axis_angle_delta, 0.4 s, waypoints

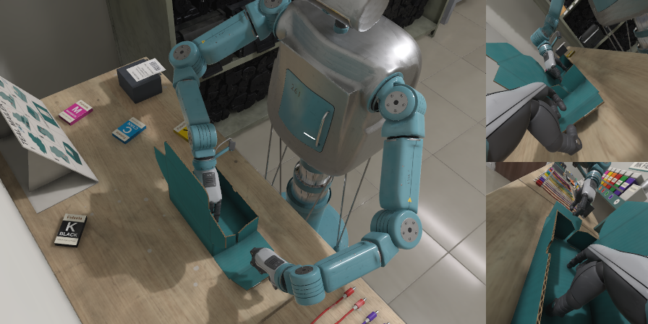R 472 24 16, 0 0 -100, 46 89 0, 55, tips 14 -1 125, 15 95 126, 6 44 67. L 492 279 44, 1 -16 -99, -5 99 -16, 20, tips 16 -22 106, 17 -71 108, 6 -43 74. Base. Camera 919 648 1169, -42 -48 -77, -79 61 5

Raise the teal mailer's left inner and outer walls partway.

right position: -0.2 -0.4 -1.6; rotation: 0.31 0.92 -0.25 0.2; gripper: 5.7; thumb: 0.0 -0.2 0.0; index: 0.0 0.1 0.0; middle: 0.0 0.0 0.0
left position: 0.0 -1.8 -0.6; rotation: -1.00 -0.08 -0.01 5.0; gripper: 1.3; thumb: 0.1 -0.4 0.0; index: 0.1 0.8 0.0; middle: 0.0 0.0 0.0
base: 0.0 0.0 0.0
